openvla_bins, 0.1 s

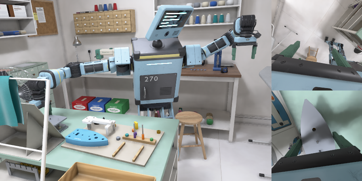R -551 162 1237, 5 95 31, 36 -31 88, 104. L 651 -200 1254, 5 95 31, -100 7 -5, 110. Base. Camera 1460, -5 -95 -31

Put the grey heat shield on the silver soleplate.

128 134 130 128 128 128 217 128 128 128 128 128 128 255 128 128 128
